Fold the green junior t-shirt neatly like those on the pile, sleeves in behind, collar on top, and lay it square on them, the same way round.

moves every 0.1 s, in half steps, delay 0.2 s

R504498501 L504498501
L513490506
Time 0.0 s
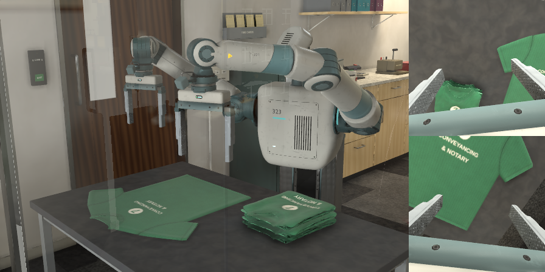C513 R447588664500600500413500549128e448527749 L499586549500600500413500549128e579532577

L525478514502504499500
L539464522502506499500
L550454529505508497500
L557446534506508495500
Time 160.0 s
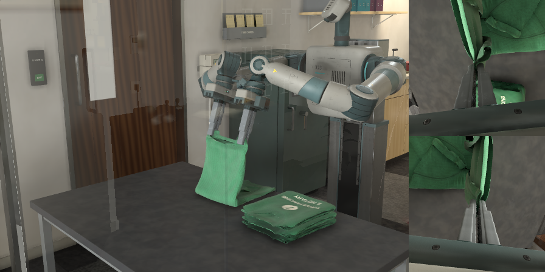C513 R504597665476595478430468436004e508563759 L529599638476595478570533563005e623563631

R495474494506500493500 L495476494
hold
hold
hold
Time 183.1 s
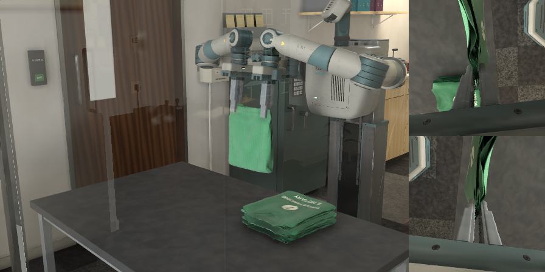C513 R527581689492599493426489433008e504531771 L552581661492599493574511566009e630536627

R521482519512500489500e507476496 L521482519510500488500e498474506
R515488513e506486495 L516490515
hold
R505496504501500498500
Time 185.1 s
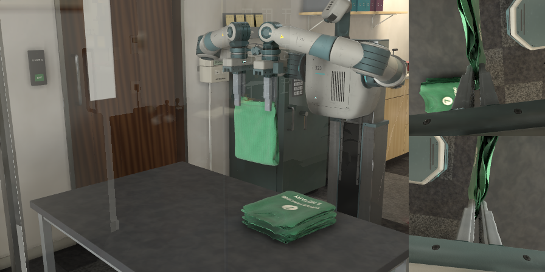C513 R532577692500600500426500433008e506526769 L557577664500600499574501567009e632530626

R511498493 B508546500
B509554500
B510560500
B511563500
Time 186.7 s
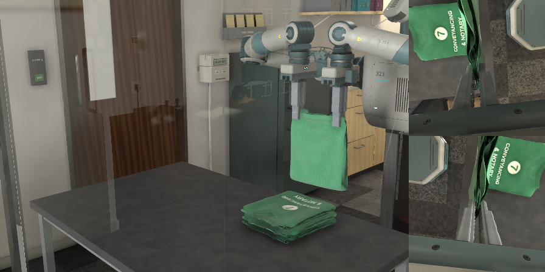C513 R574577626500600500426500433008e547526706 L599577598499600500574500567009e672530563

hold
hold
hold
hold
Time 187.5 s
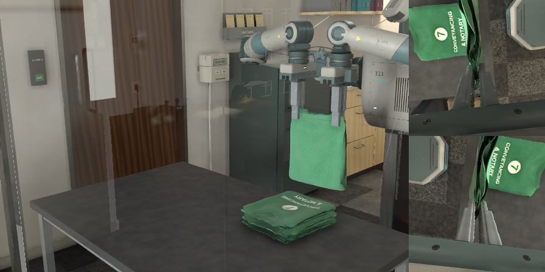C513 R573577627500600500426500433008e547526706 L598577599500600500574501567009e672530563

R507498504 L507498504 B503500500
R507498506 L508498507 B504500500
R508500507 L508500507 B504500500
R512498510 L512498510 B505500500
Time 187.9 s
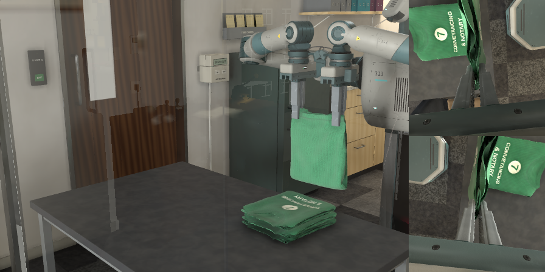C513 R573577627500600500426500433008e546526706 L598577599500600500574501567009e672530562

R515498513 L515498513 B506500500
R515498513 L515498513 B507500500
R515498513 L515498513 B508500500
R517498513 L517498513 B509499500
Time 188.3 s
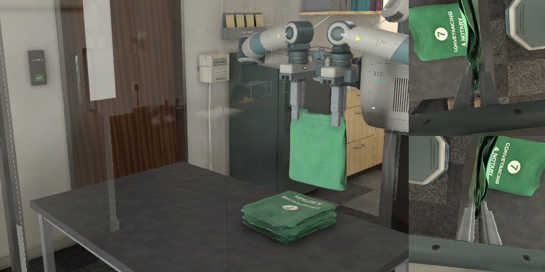C513 R573577627500600500426500433008e544526705 L598577599500600500574501567009e671530560

R518498516 L518498516 B509499500
R521498519 L521498519 B510500500
R523498521 L523496521 B511500500
R525498520 L525496520 B511500500
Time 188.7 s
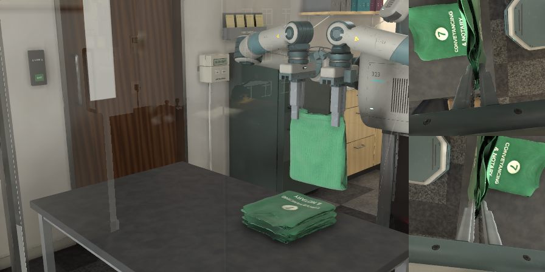C513 R573577627500600500426500433008e540526703 L598577598500600500574501567009e669530557

R523498520 L525498520 B512500500
R527498523 L527498523 B513500500
R527498523 L527498523 B514499500
R528500525 L529500523 B514499500
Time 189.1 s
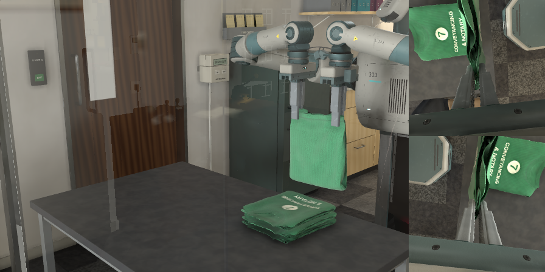C513 R573577627500600500426500433008e536525701 L598577598499600499574501567009e666530553

R530498526 L530498526 B514500500
R532498526 L532498526 B515500500
R534496527 L534498527 B515500500
R532498526e500492508 L531498528 B516500500
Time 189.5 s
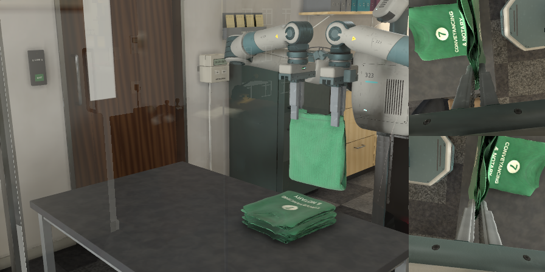C513 R573577627500600500426500433008e531525699 L598577598499600499574501567009e663530548

R531498528 L531498528 B516500500
R533498529 L533498531 B517499500
R533498531 L535498529 B517499500
R535498531 L535498531e507492498 B517499500
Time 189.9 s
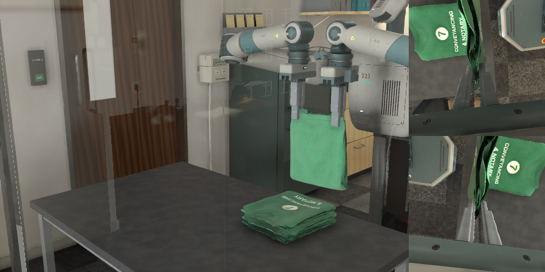C513 R573577626500600500426500433008e526523695 L598577598499600499574501567009e659529543

R535498531 L535498529 B517500500
R537498530 L537498530 B517500500
R537498530 L537498530 B517500500
R537498530 L535498529 B517500500
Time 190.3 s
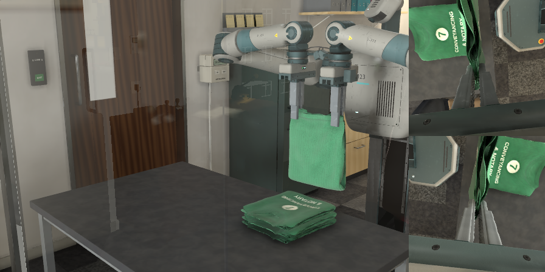C513 R573577627500600499426500433008e520522691 L598577598499600499574501567009e654528538

R535498531 L535498531 B518500500
R535498531 L535498531 B518499500
R535498529 L535498529 B517499500
R535498529 L535498529 B517499500
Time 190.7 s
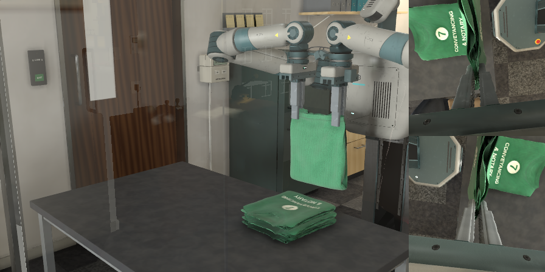C513 R573577626500600500426500433008e515520687 L598577598499600499574501567009e649526533

R537498530 L536498532 B517500500
R535500529 L535498529 B516500500
R533500529 L533498529 B516500500
R533498529 L533498529 B516500500
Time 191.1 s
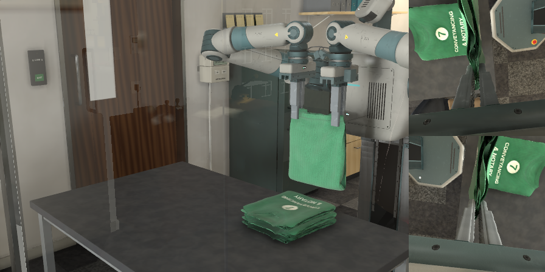C513 R573577627500600499426500433008e510519681 L598577598499600499574501567009e643525529

R531498528 L531498528 B516500500
R532498526 L532500526 B515499500
R530498526 L530498526 B515499500
R530498526 L530498526 B514500500
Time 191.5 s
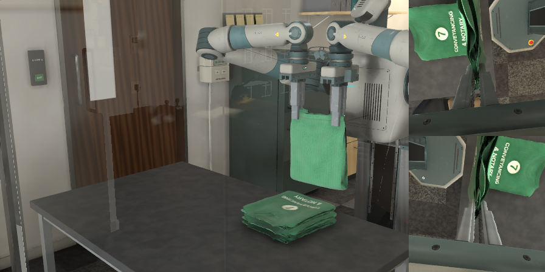C513 R573577626500600500426500433008e506517676 L598577598499600499574501567009e637523525

R528498525 L528498525 B513500500
R529498523e507486498 L529498523 B513500500
R527498523 L527498523 B513500500
R525500522 L525498522 B512500500
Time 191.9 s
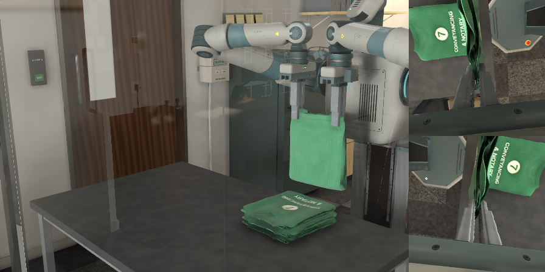C513 R573577627500600500426500433008e502514671 L598577598500600499574501567009e632521522

R523500520 L523498520 B511499500
R523498520 L523498520 B510499500
R520498518 L521498519 B509500500
R518498516 L520498516 B508500500
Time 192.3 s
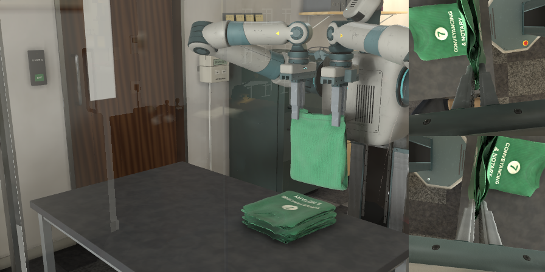C513 R573577627500600500426500433008e500512668 L598577598499600500574501567009e627519520

R519498514 L519498514 B508500500
R517498513 L515500513 B507500500
R515498513 L513500512 B506500500
R513498512 L513498512 B505500500
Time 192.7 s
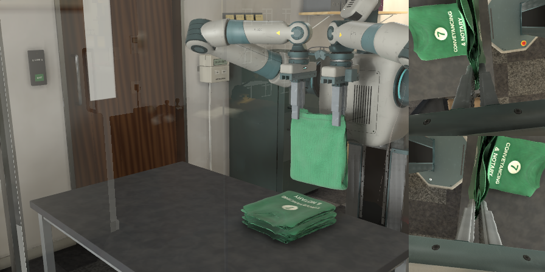C513 R574577627500600500426500433008e498510664 L599577599500600499574501567009e624517519

R511498512 L512498510 B505500500
R508500509 L510498509 B504500500
R507500506 B503500500
L505498506
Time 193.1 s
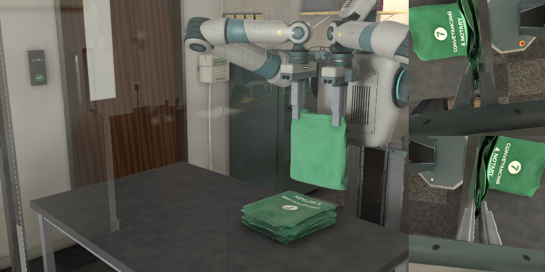C513 R574577627500600500426500433008e497509662 L599577599500600500574501567009e622516519

R505498504 L505498504
hold
hold
hold
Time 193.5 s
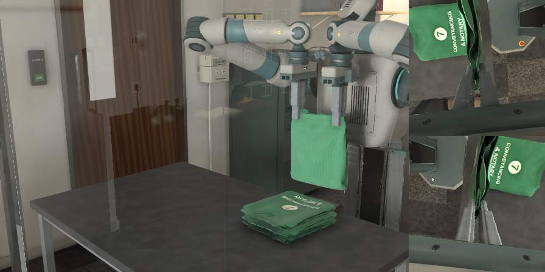C513 R574577627500600500426500433008e497509662 L599577599500600500574500567009e622516519

hold
hold
R501510502 L501510502501500498500
R501520502502500499500 L501520502502500499500
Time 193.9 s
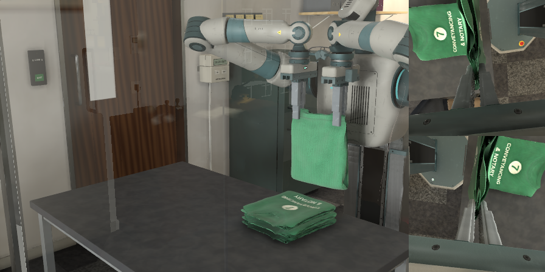C513 R574577627500600500426500433008e497509662 L599577599500600500574500567009e622516518

R501528502503500497500 L501528502503500497500
R499528502503500497500 L500528500503500497500
R500526500503500497500 L498528499503500497500
R499526502503500497500 L498526501503500497500
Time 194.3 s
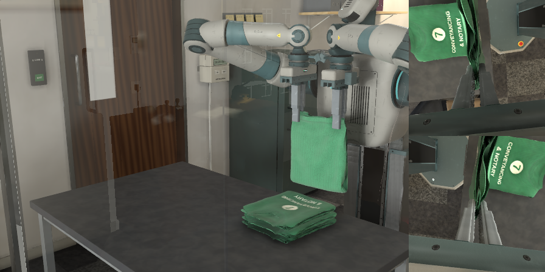C513 R574580627501600501426502433008e496513661 L599580599501600501574499567009e621519518

R500524500503500497500 L498524499503500497500
R498522499503500497500 L498522499503500497500
R497520497504500495500 L497518497506500495500
R493518496506500493500 L493518494506500493500
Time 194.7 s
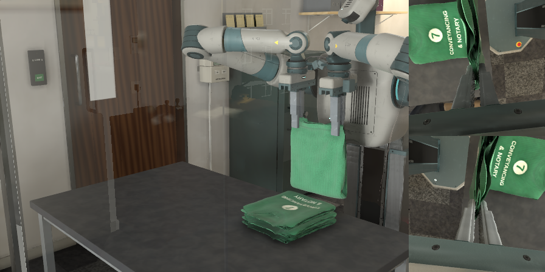C513 R574585627503600503426504433008e495517660 L598585599503600503574496567009e620524516

R490516491507500492500 L490514491507500492500
R487514488507500492500 L487514488507500492500
R484512485507500492500 L484514485509500492500
R482512484509500492500 L482514484509500492500
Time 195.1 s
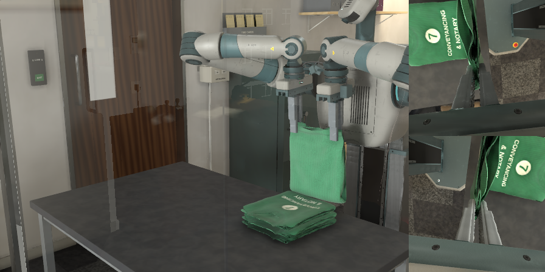C513 R572588626508600506426510433008e492523661 L597588597507600506574490566009e621530514

R480512482509500492500 L479512481509500492500
R479512481509500492500 L479512481507500492500
R479512481506500493500 L479512479507500492500
R479514481506500493500 L480514482507500492500
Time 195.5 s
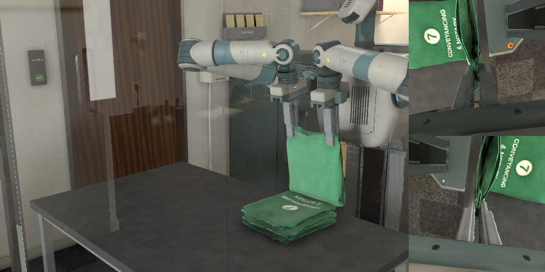C513 R569591623513599511427517434008e490529663 L593591594512599512573483566009e623536512

R480514482507500492500 L480514482507500492500
R480514482509500492500 L480514482507500492500
R480514484509500492500 L480514482509500492500
R480516482507500492500 L480516482509498490500
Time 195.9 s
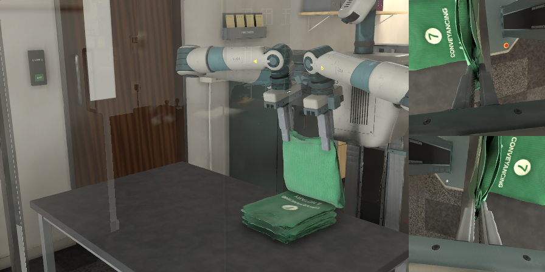C513 R565593619518597516428524435008e489534663 L589593591518597516572476565009e624541511

R480516482507502490500 L482516484509498490500
R480516482507502490500 L482516484507500492500
R480516484509500492500 L480516484507500492500
R482516484509500492500 L480516482507500492500
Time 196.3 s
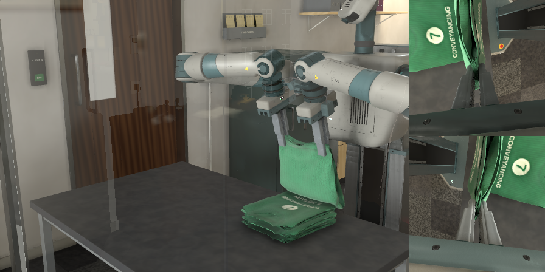C513 R561596616523595520429531436008e488539664 L586596587523595521570469564009e625546510

R482516482509500492500 L482516482509500490500
R482516482509500492500 L482516482509500492500
R482518484507500492500 L482518484509500492500
R482518484507500492500 L484518485507500492500
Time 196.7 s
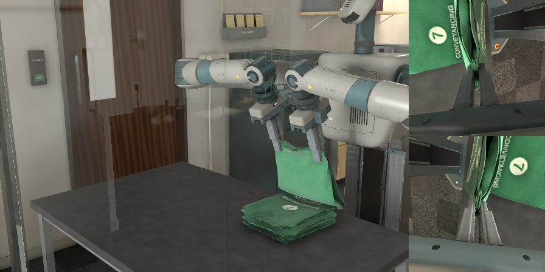C513 R557599613528592526431538438008e488544663 L582599584528592526569462562009e624551510

R484518485507500492500 L484518485507500492500
R484518485506500493500 L484518485506500493500
R484518485506500493500 L484518485506500493500
R484518485506500493500 L484518485506500493500
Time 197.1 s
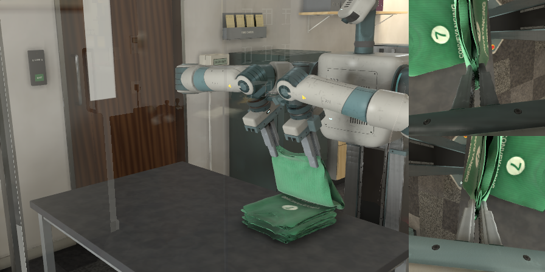C513 R554602610533590530433544440008e488548662 L579602581533589530566455560009e624555511

R484518485506500493500e503518490 L484520485507500492500
R483520487506500493500e504514487 L483520487507500492500
R484520485507500492500 L483520487506500493500e488508507
R485520487507500492500 L485518487506500493500e490504505
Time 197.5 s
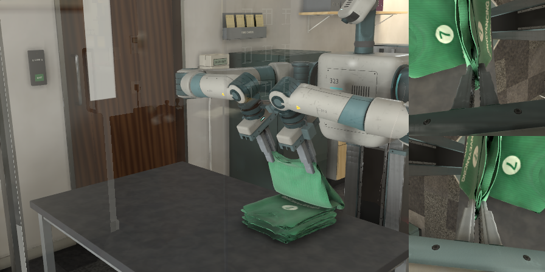C513 R551606607537587533435549442008e489551660 L576606578537587534564450558009e622558511

R490512491 L490512491e493500504
Le495500503
hold
hold
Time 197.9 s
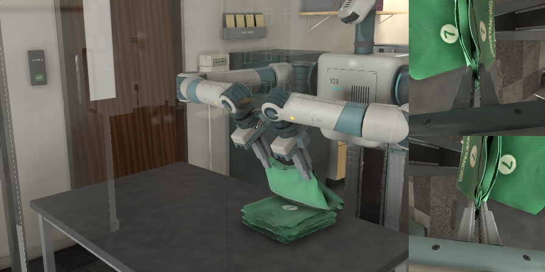C513 R548609605541584536438554444008e489553659 L573609576540584536562446556009e621558512

hold
hold
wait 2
R502498501
hold
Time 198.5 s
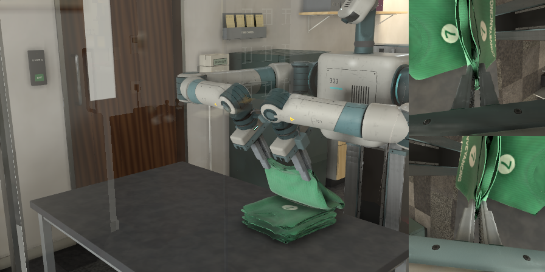C513 R548609604540584536438554444008e489553659 L573609576540584536562446556009e621558512

hold
R500498500
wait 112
L500500500501500498500
R495506494503500497500 L493506494503500497500
R487514488506500493500 L487514488506500493500
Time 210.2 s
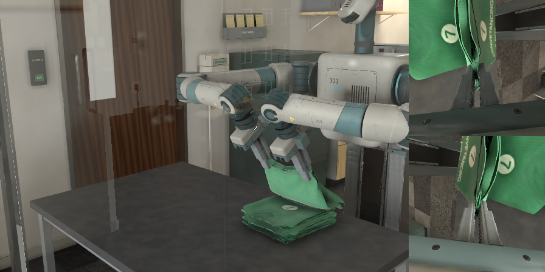C513 R548609604540584536438554444008e489553659 L573609576540584536562446556009e621558512

R482522482509500490500 L482522482509500490500e483506509
R480526482509500490500 L480524482509500490500e483496509
R482526482509500490500 L480524482509500490500e478498512
R482524484509500492500 L482522482507500492500
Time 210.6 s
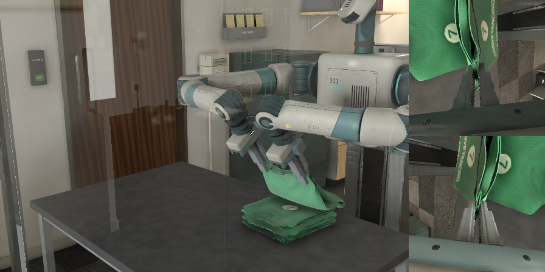C513 R545612602544580540440560446008e490557656 L570613573544580540559440554009e619559513

R484524485509500492500 L484524483507500492500
R484524483509500492500e515512471 L484524483509500492500e477512514
R484526483507500492500e514500469 L484526485509500490500e474504517
R482526484507500492500e515502469 L484528485507500492500e472502517
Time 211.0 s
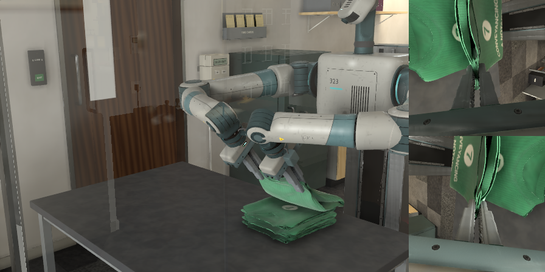C513 R542617599549575544444566450008e492561652 L567617570549575544556434551009e616561515

R484528485507500492500e516514467 L484528485507500492500
R484528485507500492500e518522468 L484528485507500492500
R486528485507500492500e521516465 L486528485507500492500e468518522
R486526485507500492500e522506463 L486526485507500492500e463506525
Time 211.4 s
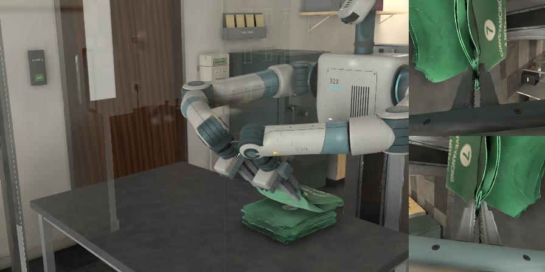C513 R539622596553570547448571453008e495562648 L564622567553570548552429547009e611562518

R487526488509500492500e522508463 L487524488506500493500e465506525
R487522488508500494500 L487522488506500493500e467516526
R489520488506500493500 L489520488506500493500e472522525
R489518488504500495500 L491518489e472522523
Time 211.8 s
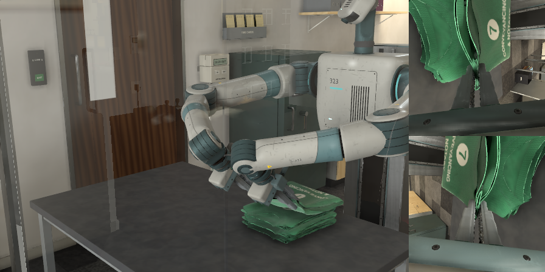C513 R536626593556565551452576457008e498563642 L561626565556566551549425544009e607564522

R490516493503500497500 L490516491504500495500e472520525
R490514493503498497500 L490514491503500497500
R492512493503498497500 L492514491503500497500
R492512491503500497500 L492512491503500497500
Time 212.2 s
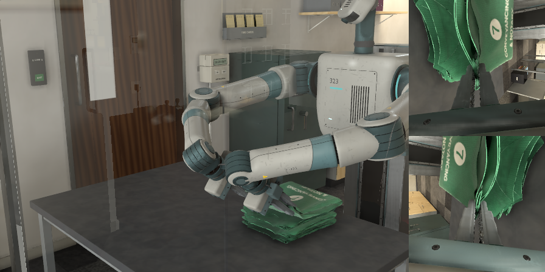C513 R534630591558562552454578458008e501566638 L559630563558562553546422542009e603567525

R494510492503500497500 L493510494504502495500
R493508494503500497500 L495508494e472508525
L497504497503500497500e477502520
hold
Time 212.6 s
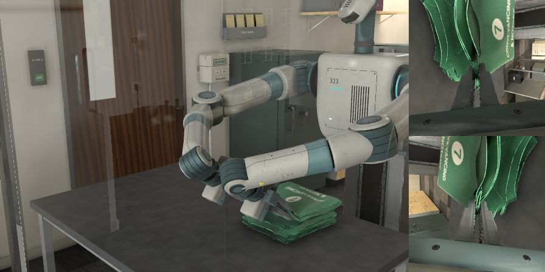C513 R533632589560560554456580460008e503569635 L558632561560559554544420540009e600569528

hold
hold
hold
hold
hold
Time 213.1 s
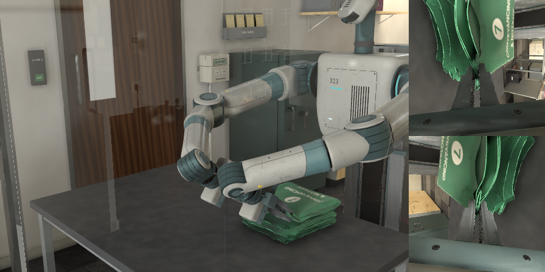C513 R532632589560559554456581460008e504569635 L557632561560559554543419539009e599569529

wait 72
R505496504502500501510 L505496504500500500509
R507494506502500501514e504494495 L507494506500500500513
R507492506e503492490 L507492506
hold
R500494500 L500494500
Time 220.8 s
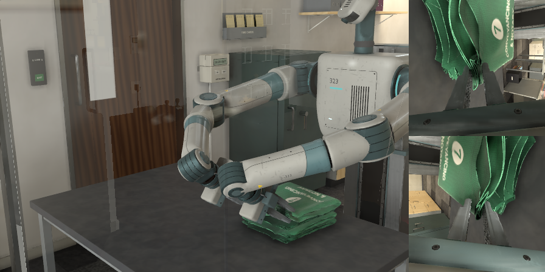C513 R533632590560559554456581461022e503568635 L558632561560558554543419539022e599568528

R497494497 L497494497498500501500
R492494493 L492494493
R488494490498500501503 L488494490497500503503
R484494485497500503500 L484496485497500503500
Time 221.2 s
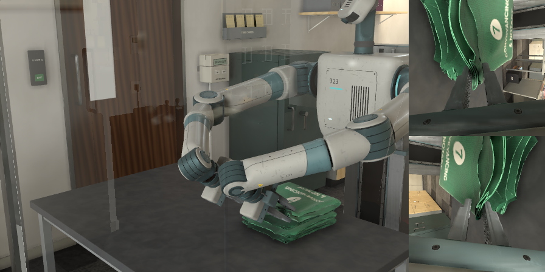C513 R532631589560559554456581461022e504568634 L557631561560559554544419540022e599568528

R479494481497500503500 L479496481497500503500
R475496478497500503500e528494462 L475496478497500503500
R474496476497500503500e531488459 L473494477496500505500e464488535
R475494478496500505500e533484458 L477494479e463480533
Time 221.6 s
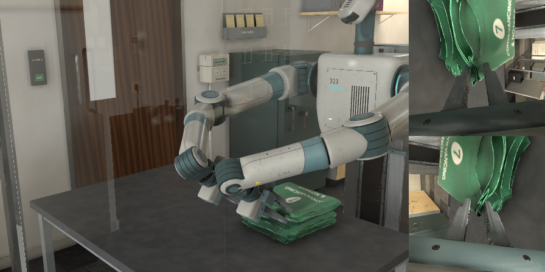C513 R529630586559560554455580460025e506567631 L554631558559561553545421541025e596567531

R479492481e530484461 L479492481496502505500e461482539
R483492487496498505500 L486492485e472488531
R490492491 L489490488495500503500
R495494496497500503500 L495494494497500503500
